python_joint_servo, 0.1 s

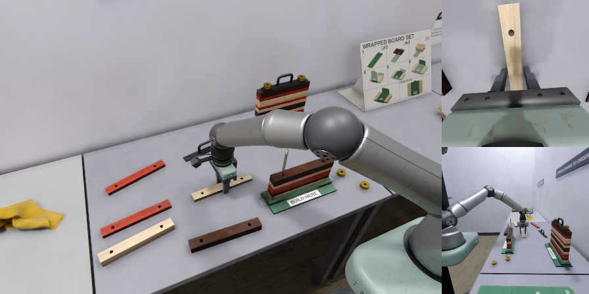R joints -60 58 -35 81 37 52 102, 516 383 15, 0 0 -100, 100 5 0, 38. Torso joints 509. Camera -69 631 777, 68 -28 -68, -39 -92 -1
arm.servo_j([-1.047, 1.015, -0.604, 1.417, 0.653, 0.915, 1.784])
arm.gripper.move(0.038)
torso.move(0.509)

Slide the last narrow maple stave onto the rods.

arm.servo_j([-1.047, 1.015, -0.604, 1.416, 0.653, 0.915, 1.785])
arm.gripper.move(0.000)
